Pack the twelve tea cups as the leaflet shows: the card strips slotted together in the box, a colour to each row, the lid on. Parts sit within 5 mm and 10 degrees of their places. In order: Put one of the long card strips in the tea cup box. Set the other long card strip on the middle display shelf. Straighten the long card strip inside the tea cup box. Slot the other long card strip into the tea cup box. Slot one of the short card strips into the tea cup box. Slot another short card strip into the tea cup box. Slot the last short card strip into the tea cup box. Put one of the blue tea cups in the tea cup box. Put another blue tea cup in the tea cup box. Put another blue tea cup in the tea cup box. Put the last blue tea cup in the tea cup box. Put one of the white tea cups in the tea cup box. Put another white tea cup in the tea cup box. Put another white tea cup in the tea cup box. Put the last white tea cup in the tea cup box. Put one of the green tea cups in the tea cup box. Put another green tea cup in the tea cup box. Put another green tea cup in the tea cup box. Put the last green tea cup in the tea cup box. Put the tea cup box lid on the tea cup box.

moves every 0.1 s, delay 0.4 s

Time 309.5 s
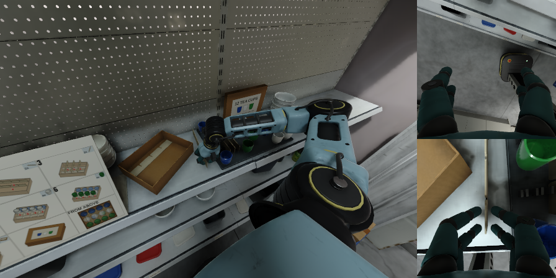C543 R497625349484596523594508534015t518484631i519515631m481516631r481483631e580557328 L370605208500600500574500567112t519566631i519434631m481434631r481566631e407564142 E458543

R463466489489532496500
R453476486489534496500
R447487484488534497500e434486522
R445494483488535499500e434489516
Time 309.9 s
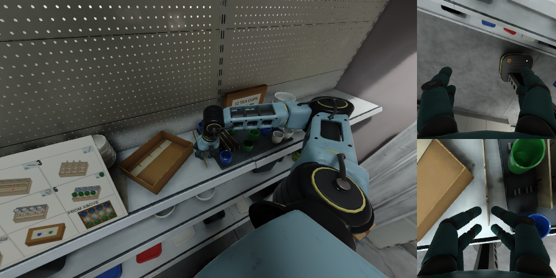C543 R495615349487597522597508524015t518484631i519516631m481516631r481483631e578555329 L370605208500600500574500567112t519566631i519434631m481434631r481566631e406564142 E458543

R448501484489532500500e441496511
R454507485490528501500e450500506
R465514488493521501500e463505503 Le500497500
R479519493
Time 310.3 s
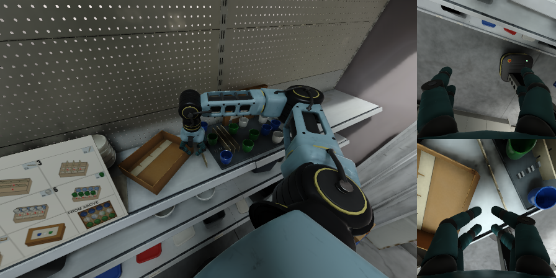C543 R483606345498599512599504488015t518484631i519516631m481516631r481483631e561551337 L370605208500600500574500567112t519566631i519434631m481434631r481566631e407564142 E458543

R491517496
hold
hold
hold
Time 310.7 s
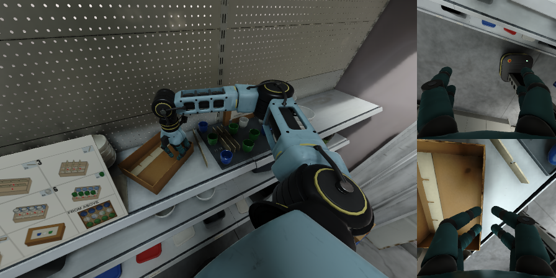C543 R467607340501600501590500457015t518484631i519516631m481516631r481483631e544549340 L370605208500600500574500567112t519566631i519434631m481434631r481566631e407564142 E458543

hold
R501501500
R501507501
R501515502500501501500
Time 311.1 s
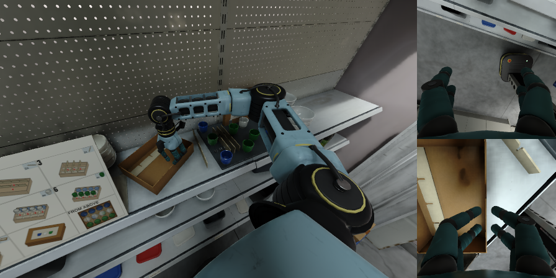C543 R465612339500600500588500452015t518484631i519516631m481516631r481483631e541551340 L370605208500600500574500567112t519566631i519434631m481434631r481566631e407564142 E458543

R501521502
R501524501
R502522501
R501517500
